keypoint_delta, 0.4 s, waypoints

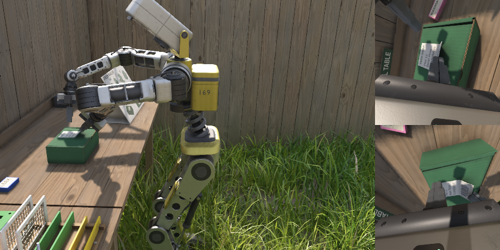R -553 578 1599, -3 94 -34, 100 3 -2, 0. L -466 588 1517, -63 65 43, 71 70 -2, 0. Base. Camera 1483, 1 35 94, 100 -2 0

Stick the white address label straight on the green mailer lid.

R499508462494500500503500500 L500500500497496500503503500 B500500500
